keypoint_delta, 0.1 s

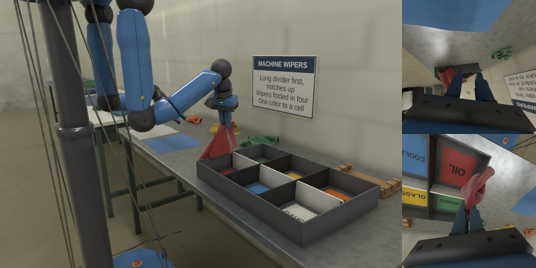R 84 296 1102, 8 96 27, -88 -6 48, 11. L -120 357 1474, 66 60 -46, 72 -34 60, 30. Base. Camera 512, -1 29 96, 100 5 0

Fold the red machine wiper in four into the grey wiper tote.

R491488518504496514509499503 L506503501500492488499488487 B500500500
